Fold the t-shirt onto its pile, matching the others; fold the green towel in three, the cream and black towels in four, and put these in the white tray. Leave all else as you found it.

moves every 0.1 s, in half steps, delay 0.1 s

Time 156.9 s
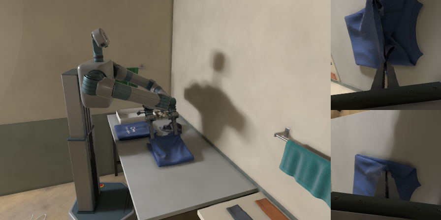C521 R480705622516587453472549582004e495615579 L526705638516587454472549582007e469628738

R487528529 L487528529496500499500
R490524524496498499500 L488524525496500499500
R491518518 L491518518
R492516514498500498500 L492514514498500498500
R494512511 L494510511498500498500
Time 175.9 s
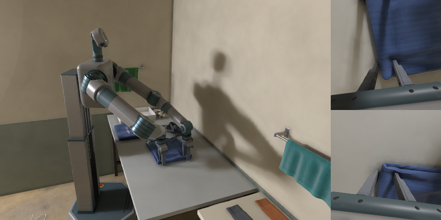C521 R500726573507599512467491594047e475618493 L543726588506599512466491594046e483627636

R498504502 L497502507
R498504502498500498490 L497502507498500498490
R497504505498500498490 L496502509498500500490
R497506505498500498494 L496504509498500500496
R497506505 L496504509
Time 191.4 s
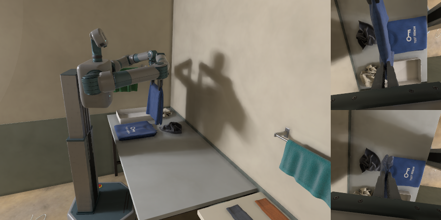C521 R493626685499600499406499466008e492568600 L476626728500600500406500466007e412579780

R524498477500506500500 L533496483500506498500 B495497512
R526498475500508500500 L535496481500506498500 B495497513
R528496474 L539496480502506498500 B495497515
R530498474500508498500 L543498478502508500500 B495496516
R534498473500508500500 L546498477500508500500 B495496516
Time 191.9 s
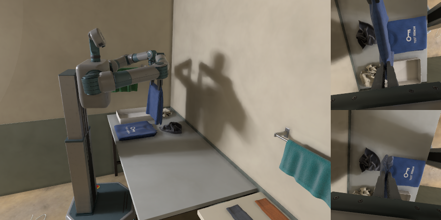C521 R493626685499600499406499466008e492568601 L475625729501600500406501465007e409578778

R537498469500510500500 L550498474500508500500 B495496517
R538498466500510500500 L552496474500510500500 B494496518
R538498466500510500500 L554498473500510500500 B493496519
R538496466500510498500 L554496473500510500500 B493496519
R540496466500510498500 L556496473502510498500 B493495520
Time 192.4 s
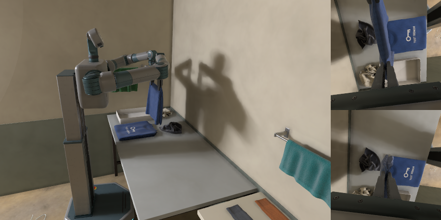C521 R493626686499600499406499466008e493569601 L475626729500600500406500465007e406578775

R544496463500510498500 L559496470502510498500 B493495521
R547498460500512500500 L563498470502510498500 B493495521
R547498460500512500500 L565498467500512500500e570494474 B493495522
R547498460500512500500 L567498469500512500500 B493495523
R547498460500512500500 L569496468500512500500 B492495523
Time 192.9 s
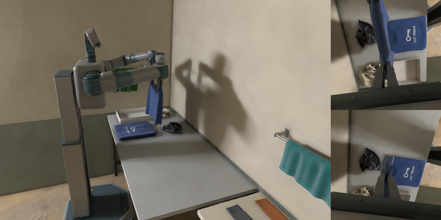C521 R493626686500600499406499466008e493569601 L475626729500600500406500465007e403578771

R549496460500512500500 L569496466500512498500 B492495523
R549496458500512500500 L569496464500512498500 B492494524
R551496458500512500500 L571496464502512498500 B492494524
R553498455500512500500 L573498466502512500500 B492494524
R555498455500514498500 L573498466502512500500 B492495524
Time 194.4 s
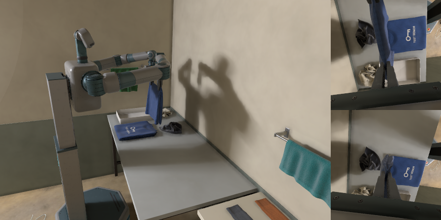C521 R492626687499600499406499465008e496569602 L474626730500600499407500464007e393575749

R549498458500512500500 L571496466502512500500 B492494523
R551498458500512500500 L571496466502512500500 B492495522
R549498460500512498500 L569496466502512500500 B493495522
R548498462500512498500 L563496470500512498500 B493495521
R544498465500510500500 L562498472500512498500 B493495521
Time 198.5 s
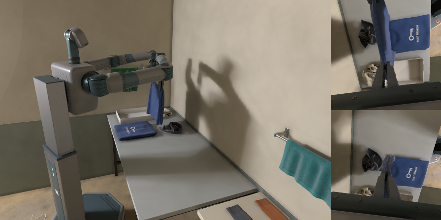C521 R496626687502600501406502466008e501570602 L479626730503600501406503465007e394571711

R518502511504498489500 L518504511504498489500
R521504512504500487500 L522504510506498489500
R523506514505500485500 L525506514506500487500
R525508516507498482500 L527510513505500483500
R525512516508498480500 L527514515506500480500
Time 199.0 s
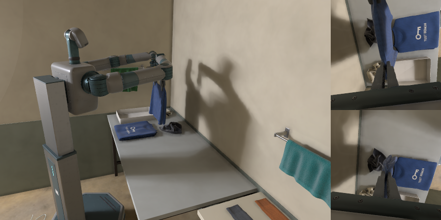C521 R500627689510599504407511466008e500570602 L484627732510599504407511465007e394572711

R525516514508498478500 L525518514508498478500
R518520511508498478500 L518522511508498478500
R511526506508498480500 L511526506508498480500
R504538501507498482500 L504538501507500482500
R502550500505500485500 L502548498505500485500
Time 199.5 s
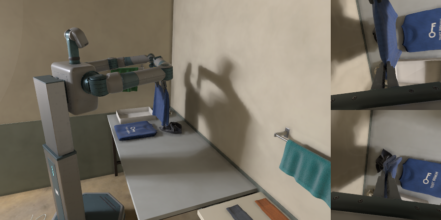C521 R505632692524597509410526466008e501571601 L488632735523597509410525465007e389577716

R500556498504500487500 L498556498503500485500e470544522
R496558499504500489500 L495558497504500487500e471542520
R482552493504500491500 L482552493504500489500
R465546486504500491500 L467546486502500491500
R449536479 L449536479502500491500
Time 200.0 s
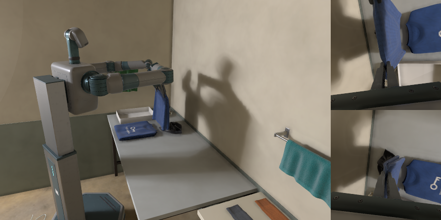C521 R504643692532594512412534467008e502576600 L488643735532594513412534467007e381585721

R434534474503500493500 L434534474
R430532473 L430532473501500494500
R430532473501500496500 L430532473501500496500
R434532474 L432534472
R436532474501500496500 L434532474502500498500
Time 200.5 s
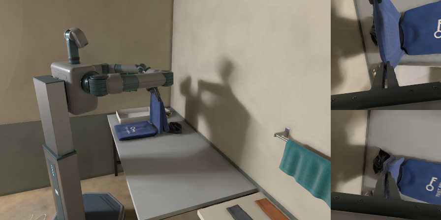C521 R492650687535593514413538467008e502580600 L475650730536592514414538467007e367591728

R436532474 L436532474e441518521
R436532476 L438532475501500496500
R441530477502500498500 L440530475
R445530476 L443530476
R447530478499500496500 L447530478500500498500
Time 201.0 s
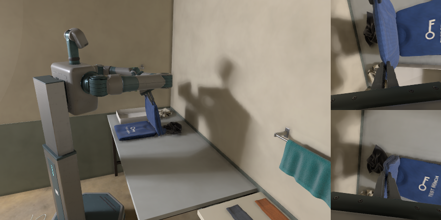C521 R479657683537592515414540468008e501585602 L463657725538591515415541467007e355595733

R451530479 L451530479
R456530482 L456528482502500498500
R458528482502500498500 L458528482
R464526482502500498500 L462526485502500498500
R466524484 L466524484
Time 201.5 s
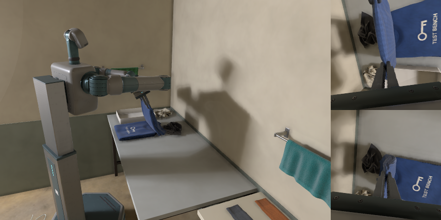C521 R470664679539591515415542468008e498590605 L453664722539591515415542468007e345600735

R471522487502500498500 L471522487500500498500
R473520489 L473520487500500498500
R475518488 L478516490
R480514490500500498500 L480514490502500498500
R484512491 L482512491
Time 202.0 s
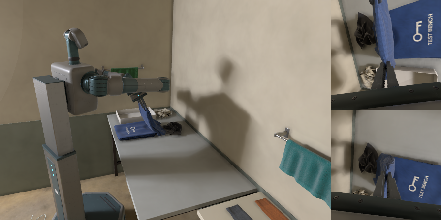C521 R465668677540590515415543468008e497593607 L448668720540590515416543468007e341602735

R486510492 L486512492
R488508492e497500505 L488508492
R491508494 L491506494
R491506494 L491504496500500498500
R493504495 L493504495
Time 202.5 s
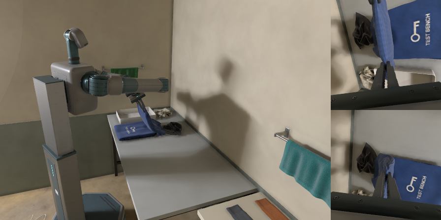C521 R462670676541590515416543468008e496594609 L446670719540590516416543468007e338604736

R495502495
R497500496
hold
hold
R499498496502500498500
hold
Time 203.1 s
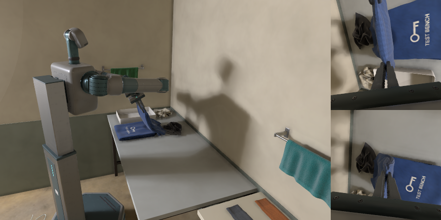C521 R462671676541590515416543468008e496595609 L445671719541590515416544468007e337604736

hold
R497500496 L497500496
R495500497 L495500497
R493502495 L493502495
R493504495 L491504496
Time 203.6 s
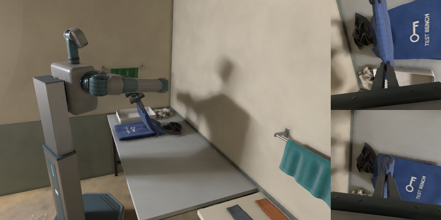C521 R461671675541590516416544468008e495595609 L445671719541590515416544468007e337605736

R491506494 L491506494
R488508492 L488506492502500498500
R486510490 L486508490
R484512491502500498500 L482510491
R480514490 L480514490
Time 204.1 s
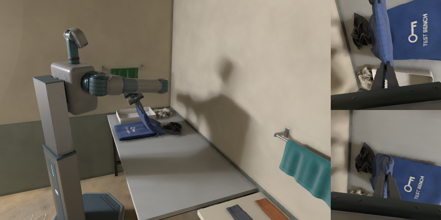C521 R459673675541590516416544468008e495596610 L443673718542590516416545468007e335606736

R475516488 L477516488502500498500
R473520487502500498500 L473520487
R469524486 L469524488502500498500
R466528484501500496500 L464526484502500498500
R462530483501500496500 L462528483
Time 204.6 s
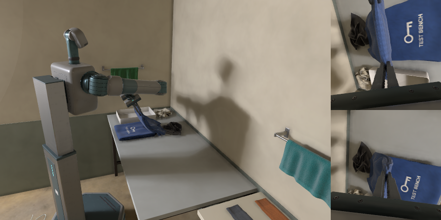C521 R454677673543589516417546469008e492600612 L438677716543589516417546468007e331608735

R460532483 L460532481501500496500
R458534482501500496500 L458534482
R455536480501500496500 L455536480501500496500
R453538480503498495500e469520528 L453536480501500496500
R453538478e466504535 L453538478501500496500
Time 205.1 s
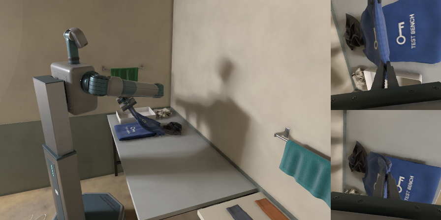C521 R446684670545588517418548469008e487606616 L429684713545588517418548469007e323613734

R453540478503500495500e464508535 L451538479503500495500
R453540478e461520532 L451540477
R451540479501500496500e460518534 L451540479501500496500
R453538480e458510537 L453540480501500496500
R455538480501500496500e458512535 L455538480
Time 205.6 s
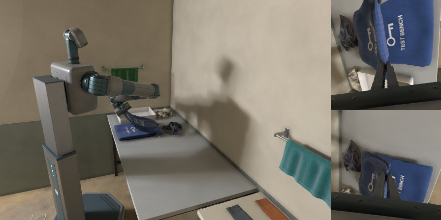C521 R435693666548586519420551469008e478610624 L419693709547586518419551469007e312619732

R457536480 L458536482502500498500
R460536481502500498500 L460534481502500498500
R464532482502500498500 L462532483502500498500
R466530484502500498500 L464528484501500496500
R469526486502500498500 L469526486
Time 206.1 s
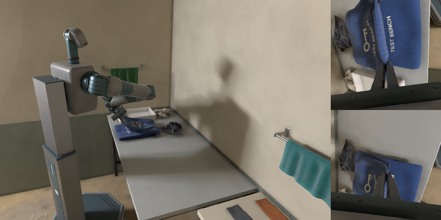C521 R428700663550585519421553470008e472614628 L412700706549585519420552470007e306622730

R471524487502500498500 L471522487502500498500
R475520488 L475518488502500498500
R479518488 L480516490
R484514491 L484514491
R486510492502500498500 L486512492502500498500
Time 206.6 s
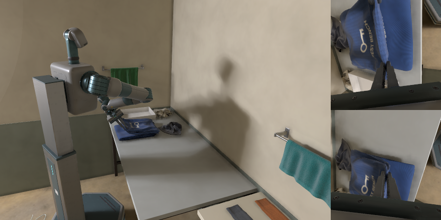C521 R423705661551584520421554470008e467619630 L406705704550584519421554470007e300624728

R488508492 L488510492
R489508494 L489508494
R491506494 L491504496
R493504495 L493502495
hold
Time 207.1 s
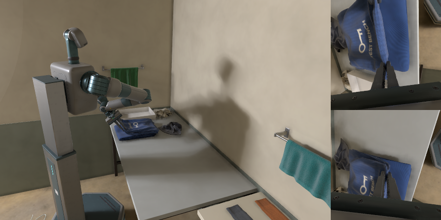C521 R421707660551583520422555470008e464622630 L404707703551584520422555470007e298626727

L497500496
hold
hold
hold
hold
R500500498
hold
hold
R500498498
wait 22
R499498496 L499498496
R497500494 L497500494
R495502495500500498500 L495502493502500498500
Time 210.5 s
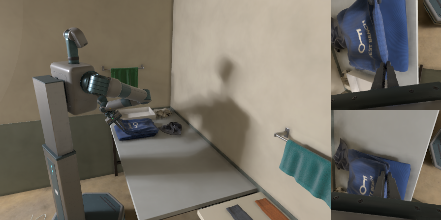C521 R420707660551583520422555470008e464622630 L404707703551584520422554470007e297626726

R493504493501498496500 L492504491
R490506492 L488506490501498496500
R488508490501498496500 L486508489501498494500
R486512489503498493500 L483512487502498491500
R485514487503498493500 L481516487502496491500
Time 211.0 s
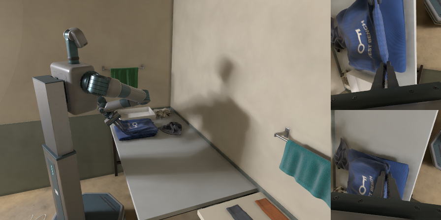C521 R419709659553582521424557470008e461625631 L402709702553582521423557470007e294628725

R483516487502496491500 L479516488504496491500
R484516489502496491500 L479518488504496491500
R484516491504496491500 L481516487504498491500
R486516492504498491500 L484516489504498489500
R489514494504498491500 L486512490504498491500
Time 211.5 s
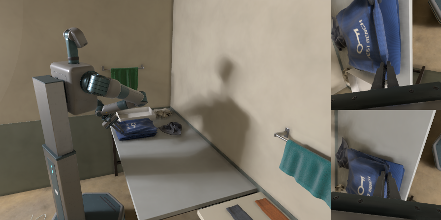C521 R416712657557579524428562469008e455629633 L398712700557579524427562470007e289631721

R493512493 L486510492503498493500
R495508495501498496500 L491506496503498495500e493504495
R495504497502498498500 L493506497
R497502496
hold
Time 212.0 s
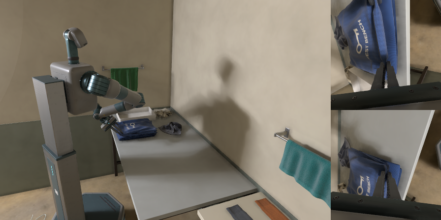C521 R414714657560576526430565470008e452631633 L396714699560575526431566470008e287632719

R499500496500500500500
hold
hold
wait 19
R500500498500500500508 L497502496498500502510
R500496498 L497498496498500502508
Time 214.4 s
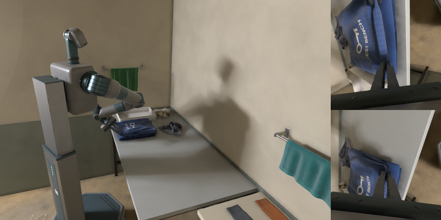C521 R414714657561575526431566470008e451631633 L396714699561575526431566471008e286633719

R500492498500500500508 L497492496498500500509
R497488496 L495490497500500500500
R493488495500500500504 L495486497500500500509
R488488492 L491486494
R484488491 L484486491
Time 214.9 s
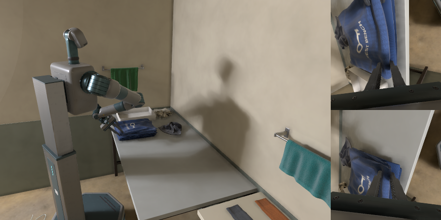C521 R414713656561575526431566470027e451631633 L395713699561575526431566470027e286632719

R480488490 L480488490
R475488488 L475488488
R471488487 L473488487
R469488488500500500503 L471488485500500500503
R471486487 L471486487
